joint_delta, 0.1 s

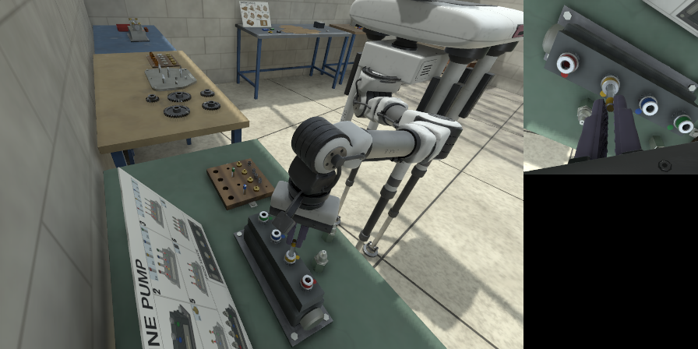R joints -58 101 83 67 83 101 135, 809 254 186, 0 0 -100, 57 -82 0, 9. Torso joints 584. Base. Camera 1063 439 596, -49 -60 -64, -81 58 8

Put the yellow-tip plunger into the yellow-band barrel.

R495486508513508486495492
